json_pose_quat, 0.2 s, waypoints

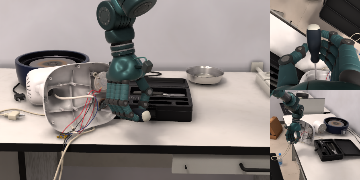R 428 396 105, -15 -19 -97, -58 81 -7, 24, tips 0 -23 145, 35 19 146, 12 20 146, -12 18 146, -35 16 146. Camera -571 403 510, 94 -1 -33, 0 -100 2
{"arm": {"position": [0.428, 0.396, 0.105], "rotation": [0.101, 0.298, -0.947, 0.068], "gripper": 0.024, "thumb": [0.000, -0.023, 0.145], "index": [0.035, 0.019, 0.146], "middle": [0.012, 0.020, 0.146], "ring": [-0.012, 0.018, 0.146], "little": [-0.035, 0.016, 0.146]}}

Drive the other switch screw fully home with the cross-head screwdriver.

{"arm": {"position": [0.430, 0.397, 0.105], "gripper": 0.009, "thumb": [0.000, 0.004, 0.132], "index": [0.035, 0.006, 0.142], "middle": [0.012, 0.006, 0.141], "ring": [-0.012, 0.008, 0.143], "little": [-0.035, 0.004, 0.142]}}
